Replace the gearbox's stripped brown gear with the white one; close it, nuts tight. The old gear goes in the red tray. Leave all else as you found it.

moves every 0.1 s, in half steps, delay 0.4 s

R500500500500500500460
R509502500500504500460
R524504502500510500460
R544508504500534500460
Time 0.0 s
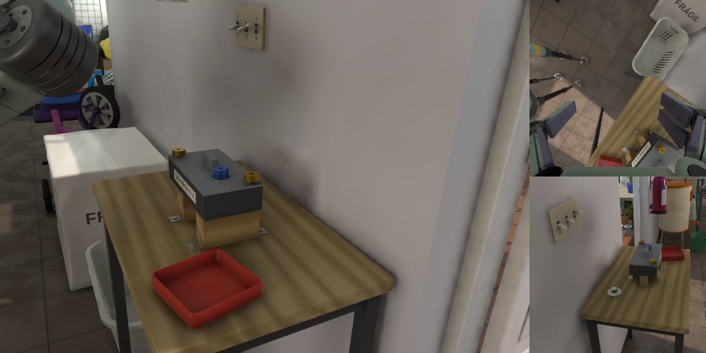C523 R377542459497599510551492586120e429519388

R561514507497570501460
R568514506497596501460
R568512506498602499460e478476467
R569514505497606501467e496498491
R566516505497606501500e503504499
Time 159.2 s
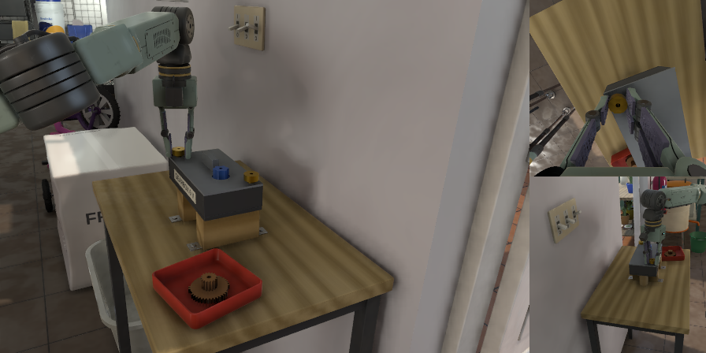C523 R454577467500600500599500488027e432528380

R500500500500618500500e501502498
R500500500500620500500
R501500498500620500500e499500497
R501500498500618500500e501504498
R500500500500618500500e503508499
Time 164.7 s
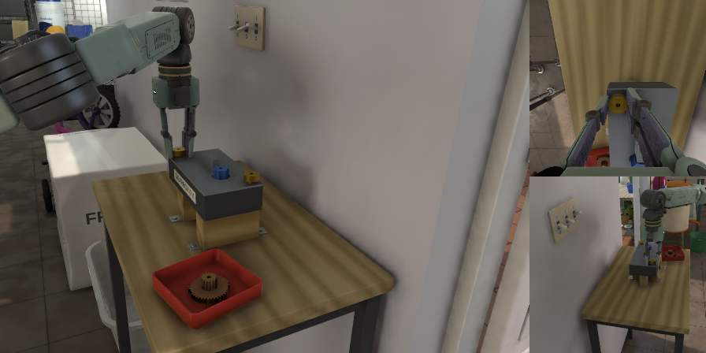C523 R454576467500600500593500537027e432528380

R501502498500608500500
R501502498500604500500e501504498
R501502498500606500500e501506498
R501502498500606500500e501504498
R501502498500606500500e501504498
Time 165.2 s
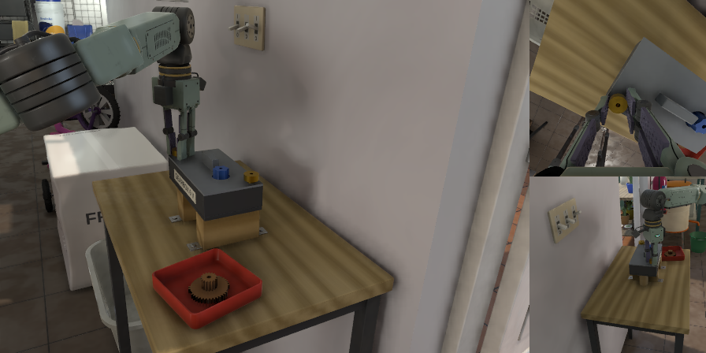C523 R454577467500600500573500432027e432527380

R500502500500606500500e498498499
R498502499500606500500e501504498
R498502499500600500500
R501502498500562500500
R501502498500526500500
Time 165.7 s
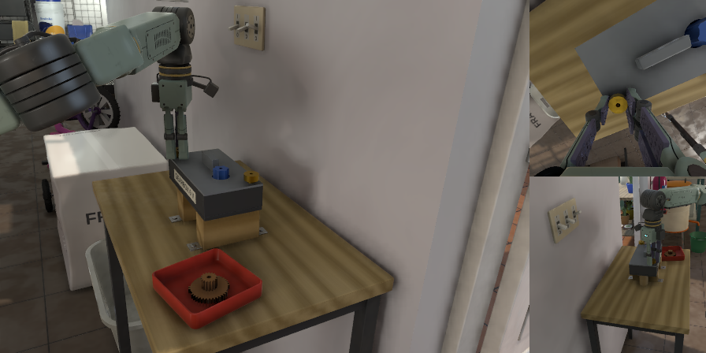C523 R454577467500600500482500402027e432527380

hold
hold
R500500500500500500500
hold
hold
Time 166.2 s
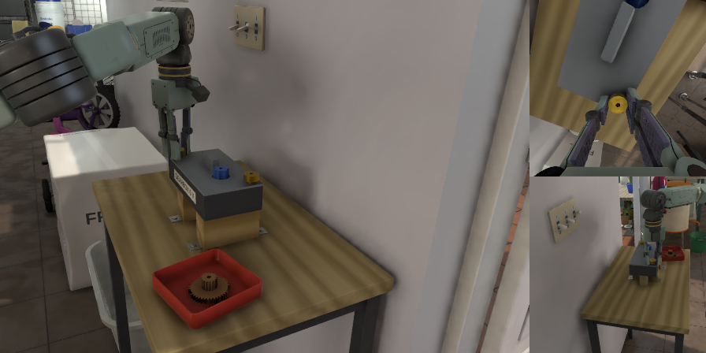C523 R454577467500600500439500421027e431526380

hold
R500500500500500500515
hold
hold
R500500500
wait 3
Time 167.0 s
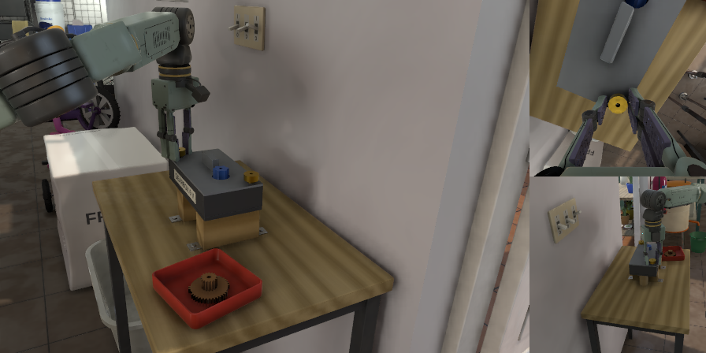C523 R454577467500600500439500421042e432526380

hold
R500488500
R499472497500502500538
R494456494e496490502
R485442489e500500500
R473430482e493490492
R466428476e484474484
R469450478
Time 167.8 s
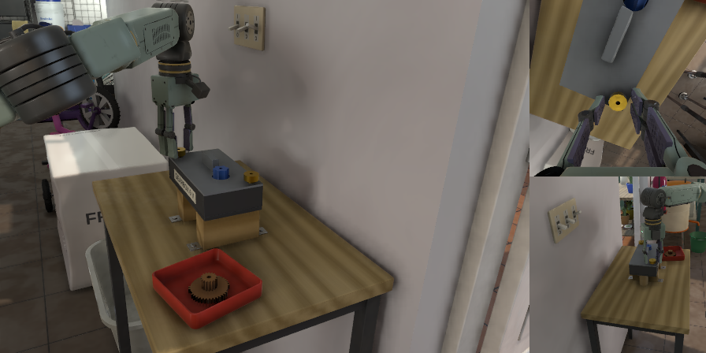C523 R454573466500600500438500421044e431525380

R478480485
R490498494
R497500498
hold
hold
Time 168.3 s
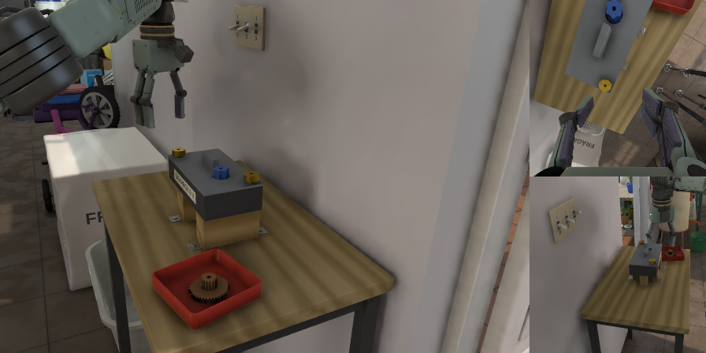C523 R446557461501600500438501421080e428521376

hold
hold
hold
hold
hold
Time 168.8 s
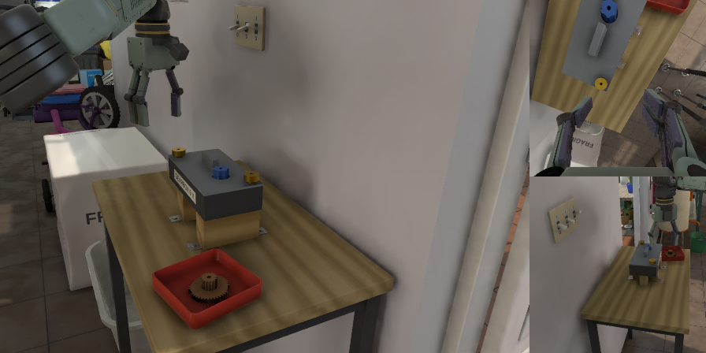C523 R446557461500600500438500421080e428521376

hold
hold
hold
hold
hold
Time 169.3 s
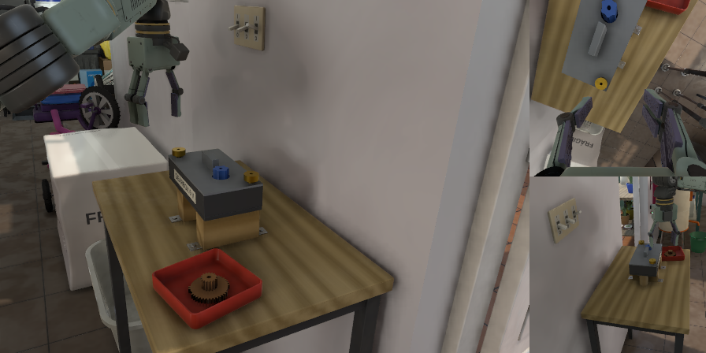C523 R446557461500600500438500421080e428521376

done
